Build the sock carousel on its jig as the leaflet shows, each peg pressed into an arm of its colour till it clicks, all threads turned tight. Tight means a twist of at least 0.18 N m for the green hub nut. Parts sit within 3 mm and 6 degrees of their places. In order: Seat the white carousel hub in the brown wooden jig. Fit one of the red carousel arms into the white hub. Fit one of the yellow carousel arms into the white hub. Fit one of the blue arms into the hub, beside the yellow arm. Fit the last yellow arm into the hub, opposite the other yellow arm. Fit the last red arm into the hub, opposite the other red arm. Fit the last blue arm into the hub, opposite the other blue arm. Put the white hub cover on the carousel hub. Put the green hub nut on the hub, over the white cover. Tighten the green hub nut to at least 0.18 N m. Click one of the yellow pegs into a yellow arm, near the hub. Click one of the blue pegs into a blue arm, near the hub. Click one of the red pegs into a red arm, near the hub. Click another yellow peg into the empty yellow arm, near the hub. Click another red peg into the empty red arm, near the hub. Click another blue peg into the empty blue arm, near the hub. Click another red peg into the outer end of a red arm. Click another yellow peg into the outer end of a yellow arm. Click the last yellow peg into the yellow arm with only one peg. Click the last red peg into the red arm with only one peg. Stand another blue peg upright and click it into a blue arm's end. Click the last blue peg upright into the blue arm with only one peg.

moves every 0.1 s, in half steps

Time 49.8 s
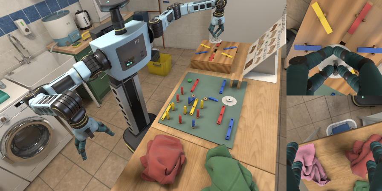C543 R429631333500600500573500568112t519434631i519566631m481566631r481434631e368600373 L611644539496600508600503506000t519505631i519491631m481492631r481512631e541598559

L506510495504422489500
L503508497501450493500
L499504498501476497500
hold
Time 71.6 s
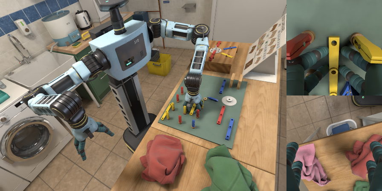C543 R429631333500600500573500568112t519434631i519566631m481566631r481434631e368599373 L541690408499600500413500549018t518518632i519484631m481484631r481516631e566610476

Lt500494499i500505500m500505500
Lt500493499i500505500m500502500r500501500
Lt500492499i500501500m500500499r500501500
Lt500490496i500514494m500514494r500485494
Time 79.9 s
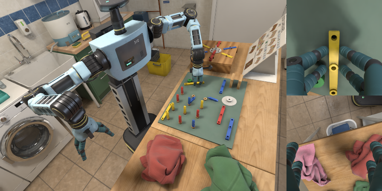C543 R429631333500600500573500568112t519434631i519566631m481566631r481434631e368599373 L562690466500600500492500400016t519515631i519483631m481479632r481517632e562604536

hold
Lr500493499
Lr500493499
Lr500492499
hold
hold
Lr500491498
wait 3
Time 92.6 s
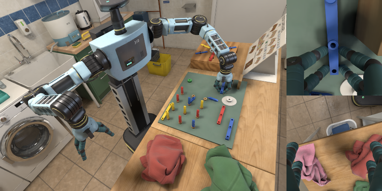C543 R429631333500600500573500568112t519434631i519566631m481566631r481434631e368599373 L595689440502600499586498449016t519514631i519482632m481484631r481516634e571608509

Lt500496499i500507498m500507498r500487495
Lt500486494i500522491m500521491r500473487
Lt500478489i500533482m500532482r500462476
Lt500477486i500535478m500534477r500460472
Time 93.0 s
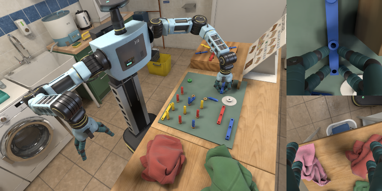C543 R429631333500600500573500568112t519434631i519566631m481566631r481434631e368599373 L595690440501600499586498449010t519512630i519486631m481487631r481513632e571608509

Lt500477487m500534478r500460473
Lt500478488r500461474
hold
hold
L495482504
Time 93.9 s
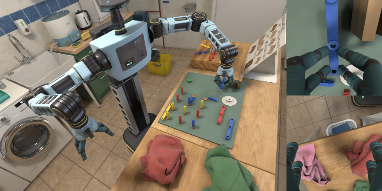C543 R429631333500600500573500568112t519434631i519566631m481566631r481434631e368599373 L595677441501600500586499448009t519511630i519486631m481487631r481512632e571604511

L515396548501516502500
L527418582500528500500
L536442613500538500500
L545462636503546501500
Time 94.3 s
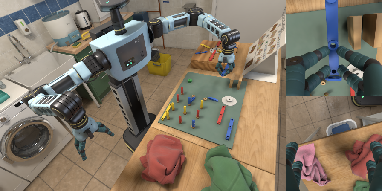C543 R429631333500600500573500568112t519434631i519566631m481566631r481434631e368599373 L600664455501600499576499435009t519511630i519486631m481487631r481512632e569600523

L549472649503548501500
L550476653503550501500
L550478653500552500500
L550482653502552499500
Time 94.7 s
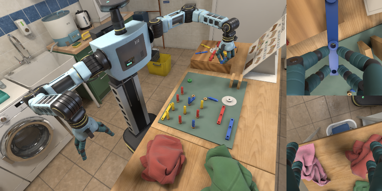C543 R429631333500600500573500568112t519434631i519566631m481566631r481434631e368599373 L609660480500600499553499415009t519511630i519486631m481487631r481512632e561598539

L551488655502552499500
L549492656502552499500
L551492655502552499500
L551492655502552499500
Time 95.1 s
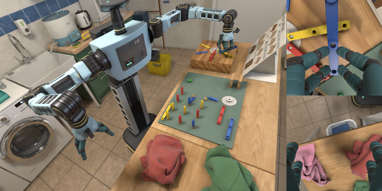C543 R429631333500600500573500568112t519434631i519566631m481566631r481434631e368599373 L618658507500600499525499403009t519511630i519486631m481487631r481512632e554598548

L549496651502552499500
L544510638502546499500i500535477m500534477r500462475
L536526618502540499500
L526540581501528497500
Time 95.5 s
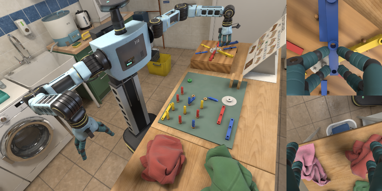C543 R429631333500600500573500568112t519434631i519566631m481566631r481434631e368599373 L625661529499600499498499400009t519511630i519486631m481487631r481512632e552597550

L515544546
L504534518
hold
L498504501
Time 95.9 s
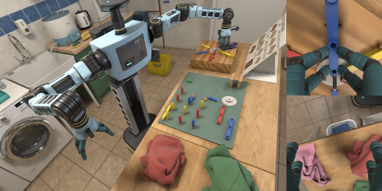C543 R429631333500600500573500568112t519434631i519566631m481566631r481434631e368599373 L627666533500600499494499400009t519511630i519486631m481487631r481512632e553598549

hold
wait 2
L497504499499502498500
L497510499
L496514502497500499500
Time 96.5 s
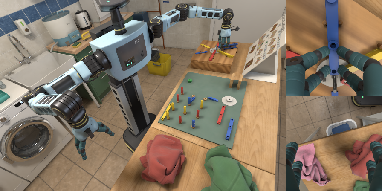C543 R429631333500600500573500568112t519434631i519566631m481566631r481434631e368599373 L627666533501600499494500400009t519511630i519486631m481487631r481512632e552598550

L498514501497500499500
L498516501
L498516501
L498512501
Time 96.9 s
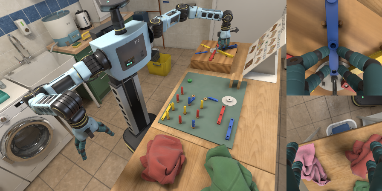C543 R429631333500600500573500568112t519434631i519566631m481566631r481434631e368599373 L627669533501600498494498400009t519511630i519486631m481487631r481512632e553598549

hold
hold
hold
Lt500489496i500520491m500519491r500479491
L498498501t500499500i500499500m500499500r500499500
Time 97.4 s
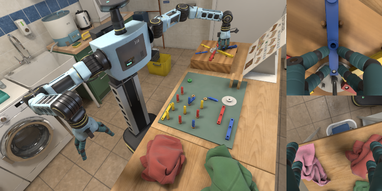C543 R429631333500600500573500568112t519434631i519566631m481566631r481434631e368599373 L627670533501600498494498400010t519512630i519485631m481486631r481513632e553598549

Lt500502500i500498500m500498500r500502500
Lt500504500i500496500m500497500r500504500
Lt500506500i500496500m500496500r500509499
L498494501t500503500i500499500m500499500r500505499
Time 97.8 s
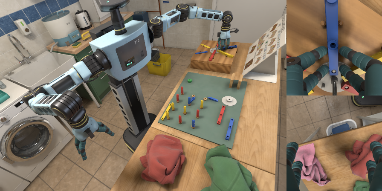C543 R429631333500600500573500568112t519434631i519566631m481566631r481434631e368599373 L627670533501600498494498400020t519517630i519481631m481482631r481518632e553598549

L498476501t500501500i500502500
L494452496500502500500m500501500r500499500
L477430480500510500500r500498500
L455420459500520500500t500500501
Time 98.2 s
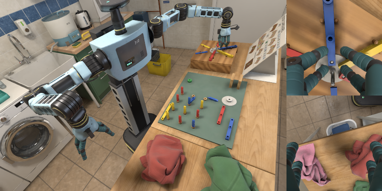C543 R429631333500600500573500568112t519434631i519566631m481566631r481434631e368599373 L625662531501600498490498400018t519517630i519483631m481483631r481518632e551597551

L430436433500532500500
L410460414500542500500
L393486397501550502500e466496527
L384502386501554502500e471500522
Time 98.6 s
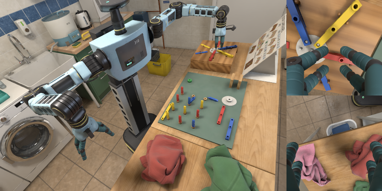C543 R429631333500600500573500568112t519434631i519566631m481566631r481434631e368599373 L610656516502600499466500406018t519517631i519483631m481483631r481518631e544595557

L380510381501556502500e483502512
L378514382499556503500e494502505
L375514381499556503500
L375514381499556503500
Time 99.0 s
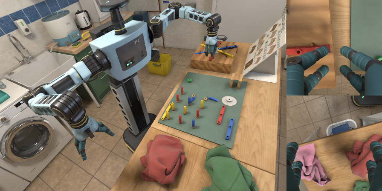C543 R429631333500600500573500568112t519434631i519566631m481566631r481434631e368599373 L590658496502600500438501422018t519517631i519483631m481483631r481518631e543595558

L377514380499558503500
L378516382499558503500
L378516382499558503500
L376516383499556503500
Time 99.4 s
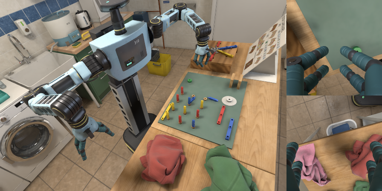C543 R429631333500600500573500568112t519434631i519566631m481566631r481434631e368599373 L569660476502600500415502447018t519517631i519483631m481483631r481518631e550596552

L377514380499556503500
L375514381499558503500
L377514380499558503500e582528361
L376514383499558503500
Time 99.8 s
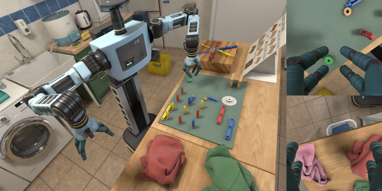C543 R429631333500600500573500568112t519434631i519566631m481566631r481434631e368599373 L549663455501600500403501478018t519517631i519483631m481483631r481518631e564601533

L378514382499558503500
L376514383499556503500
L376514383499556503500
L376514383499556503500
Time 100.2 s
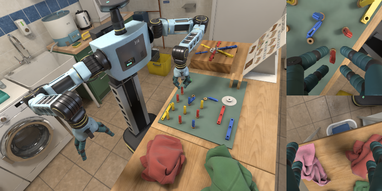C543 R429631333500600500573500568112t519434631i519566631m481566631r481434631e368599373 L529665435501600501401501511018t519517631i519483631m481483631r481518631e572606502

L376514383499558503500e466522315
L377514385497556503500e447514326
L388516395496552502500
L405520412496544502500
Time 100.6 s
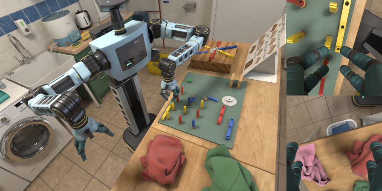C543 R429631333500600500573500568112t519434631i519566631m481566631r481434631e368599373 L509668416500600501409500541018t519517631i519483631m481483631r481518631e564609472

L433530440496532502500
L461536467
L482530489498508501500
hold
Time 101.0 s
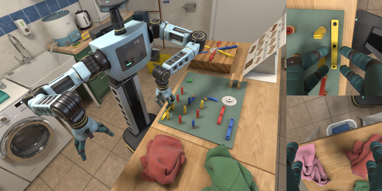C543 R429631333500600500573500568112t519434631i519566631m481566631r481434631e368599373 L502673410500600501414500551018t519517631i519483631m481483631r481518631e558612462

L498506501498502501500
hold
hold
hold
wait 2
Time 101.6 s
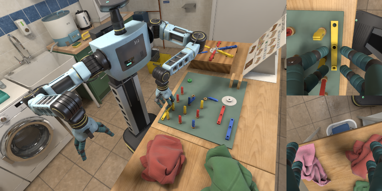C543 R429631333500600500573500568112t519434631i519566631m481566631r481434631e368599373 L502674409500600500414500552018t519517631i519483631m481483631r481518631e558612462

L502500504
hold
hold
L500498504
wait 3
L501518502
L501536502
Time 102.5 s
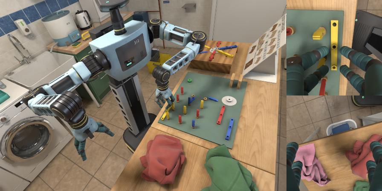C543 R429631333500600500573500568112t519434631i519566631m481566631r481434631e368599373 L502674410500600500414500552018t519517631i519483631m481483631r481518631e558612462

L500562504
L500574504
L500572504
L499558503
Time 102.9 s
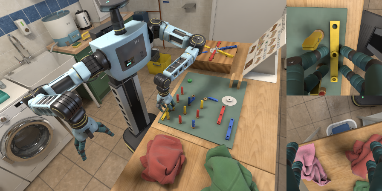C543 R429631333500600500573500568112t519434631i519566631m481566631r481434631e368599373 L502686410500600500414499551018t519517631i519483631m481483631r481518631e556617462

L499536503
hold
hold
hold
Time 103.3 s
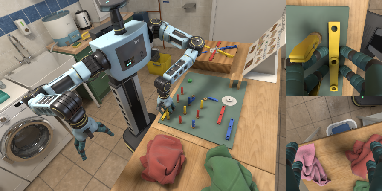C543 R429631333500600500573500568112t519434631i519566631m481566631r481434631e368599373 L502690410499600500414500552018t519517631i519483631m481483631r481517631e556619462

Lt500501500
hold
Lt500495500i500505500m500505500r500495500
hold
Lt500494500m500505500r500494500
Lt500500499i500502499m500505500r500493499
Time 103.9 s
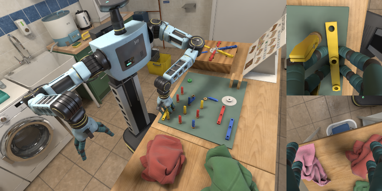C543 R429631333500600500573500568112t519434631i519566631m481566631r481434631e368599373 L502690410500600500414500552014t519513632i519483632m481486631r481517632e556619462

Lm500500499r500493499
Lt500493497i500511496m500508496r500490496
Lt500483493i500523489m500522489r500477489
Lt500475488i500534480m500533480r500465479
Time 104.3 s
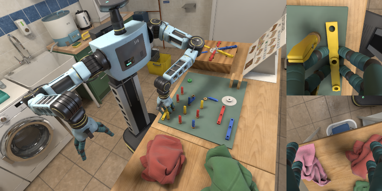C543 R429631333500600500573500568112t519434631i519566631m481566631r481434631e368599373 L502690410499600500414499552011t519512630i519485631m481488630r481515631e556619462

Lt500475487i500536478m500535478r500463477
Lm500534478
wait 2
L503480501
L503456501
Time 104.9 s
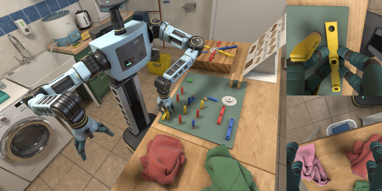C543 R429631333500600500573500568112t519434631i519566631m481566631r481434631e368599373 L502689410499600500414499552009t519511630i519486631m481488630r481514631e556619462

L501420502
L502398505
L515396519500498500500
L534406535500492500500
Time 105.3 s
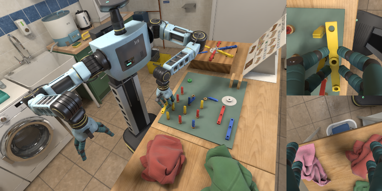C543 R429631333500600500573500568112t519434631i519566631m481566631r481434631e368599373 L504672411499600499414500551009t519511630i519486631m481488630r481514631e559612463

L564432563502486499500
L590456586502482499500
L607474605502478499500
L614482615502476499500
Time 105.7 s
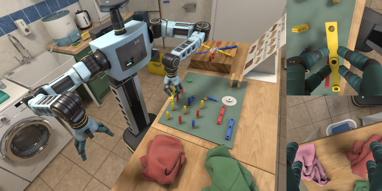C543 R429631333500600500573500568112t519434631i519566631m481566631r481434631e368599373 L519665425499600499409500541009t519511630i519486631m481488630r481514631e568607480

L612486620502474499500
L611486623503474501500
L610488625503474501500
L608488626502474499500
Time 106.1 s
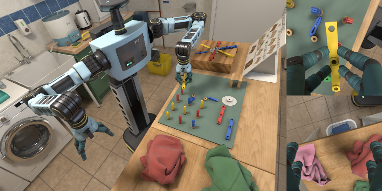C543 R429631333500600500573500568112t519434631i519566631m481566631r481434631e368599373 L538663445499600499404499527009t519511630i519486631m481488630r481514631e571604511

L606488630504474498500
L604486631504474498500
L601486634502474499500
L599486635502474499500
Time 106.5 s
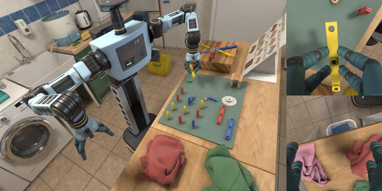C543 R429631333500600500573500568112t519434631i519566631m481566631r481434631e368599373 L555660467499600499401499512009t519511630i519486631m481488630r481514631e560599541

L596486637502474499500e396476614
L594486637502474499500e399484588
L590486639502474499500e405490570
L589486642502474499500e410492559
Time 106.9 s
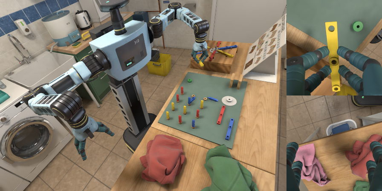C543 R429631333500600500573500568112t519434631i519566631m481566631r481434631e368599373 L572658489499600499400499497009t519511630i519486631m481488630r481514631e542595558

L586486643502474499500e422492545
L583486647502474499500e435494532
L581486648502474499500e447496524
L579486649504474498500e465494514
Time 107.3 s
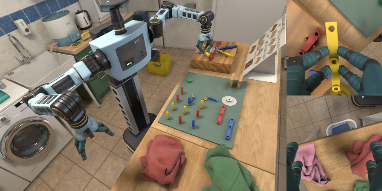C543 R429631333500600500573500568112t519434631i519566631m481566631r481434631e368599373 L584656511499600498401499484009t519511630i519486631m481488630r481514631e530594565

L575486648504474498500e476496509
L572486647502474499500e487500506
Re500498500 L566490644502476499500e496502502
L560498635502478499500e504500498
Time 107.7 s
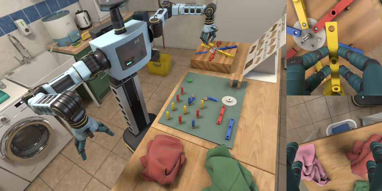C543 R429631333500600500573500568112t519434631i519566631m481566631r481434631e368599373 L598654538499600498405498468009t519511630i519486631m481488630r481514631e528594566

L546526611504482498500e509502496
L533552582503486497500e517506494
L518566549e515508495
L507562525e512508497
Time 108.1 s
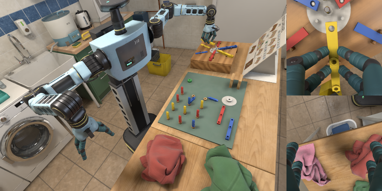C543 R429631333500600500573500568112t519434631i519566631m481566631r481434631e368599373 L604662551499600499408499461009t519511630i519486631m481488630r481514631e530595565

L502542510502498499500e505508498
Le504504498
hold
hold
hold
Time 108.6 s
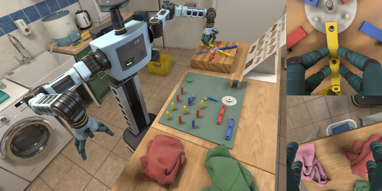C543 R429631333500600500573500568112t519434631i519566631m481566631r481434631e368599373 L604666552499600500408499460009t519511630i519486631m481488630r481514631e531596564

hold
hold
L497498499m500535477
hold
hold
L497500499
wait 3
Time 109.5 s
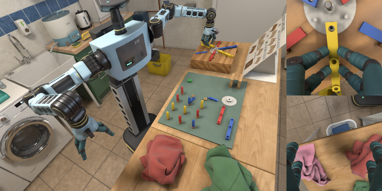C543 R429631333500600500573500568112t519434631i519566631m481566631r481434631e368599373 L604666551499600500408499460009t519511630i519486631m481488630r481514631e531596565

L498502501499498498500
L498508501
L498512501
L498516501
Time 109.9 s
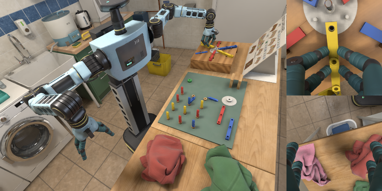C543 R429631333500600500573500568112t519434631i519566631m481566631r481434631e368599373 L604668551500600499409500459009t519511630i519486631m481488630r481514631e531596565

L498516501
L498516501
L498512501
hold
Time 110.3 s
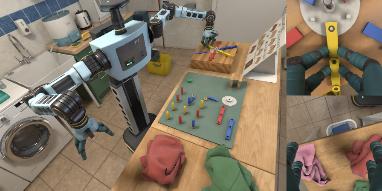C543 R429631333500600500573500568112t519434631i519566631m481566631r481434631e368599373 L604671552500600499409500459009t519511630i519486631m481488630r481514631e531596564

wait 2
L498498501t499482491i500528485m500528484r500472485
Lt500494498i500510496m500510496r500490496
Lt500501500i500499500m500499500r500501500
L498498501t500503500i500497500m500497500r500503500
Lt500505500i500495500m500496500r500505500
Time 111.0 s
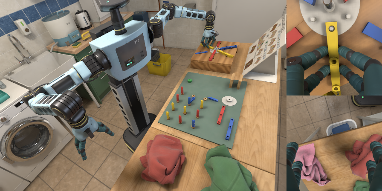C543 R429631333500600500573500568112t519434631i519566631m481566631r481434631e368599373 L604670552500600499409500459015t519514631i519483631m481485631r481517631e531596564

L498494501t500507500i500495500m500494500r500505500
L500474500i500497500r500503500
L498454495500498500500t500503500i500499500
L492440473500488500500i500501500
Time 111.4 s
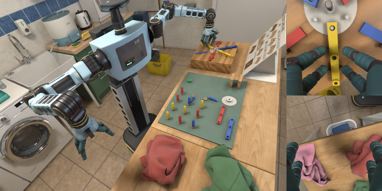C543 R429631333500600500573500568112t519434631i519566631m481566631r481434631e368599373 L604666551500600499409500459025t519520631i519479631m481480631r481520631e530596565

L488436444500478500500
L483442405500464500500e502496499
L477452372500452500500e515498493
L473474350498442501500e531502486
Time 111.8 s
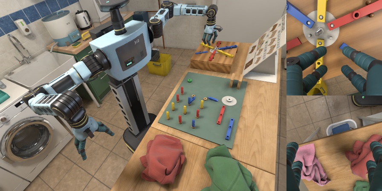C543 R429631333500600500573500568112t519434631i519566631m481566631r481434631e368599373 L602657538501600500418501443024t519520631i519480631m481480631r481520631e530594565

L471496340498438501500e545506479
L469510336498436501500
L470514333498436501500
L468518334498436501500
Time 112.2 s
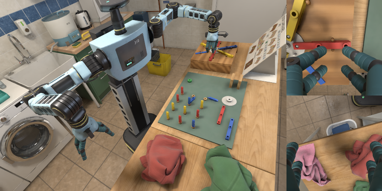C543 R429631333500600500573500568112t519434631i519566631m481566631r481434631e368599373 L596657507501600500448501415024t519520631i519480631m481480631r481520631e539595560

L468518334498436501500
L468518334498436501500
L468516334498436501500
L468516334497434499500
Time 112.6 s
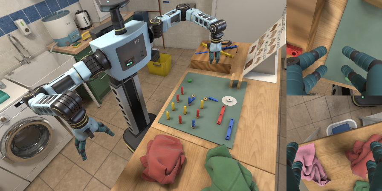C543 R429631333500600500573500568112t519434631i519566631m481566631r481434631e368599373 L591661478500600501484501401024t519520631i519480631m481480631r481520631e554597548

L469516336497436499500
L469516336497436499500e572520374
L468516334497436499500e562518362
L470516333497436499500e550518354
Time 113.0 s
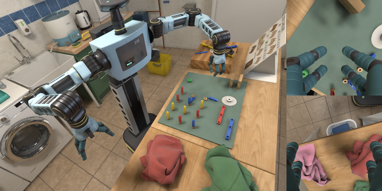C543 R429631333500600500573500568112t519434631i519566631m481566631r481434631e368599373 L586663450500600501522501402024t519520631i519480631m481480631r481520631e567601527

L468516334497436499500e536518347
L469516336497436499500e521518343
L469516336497436499500e504518342
L471516335497436499500e488518338
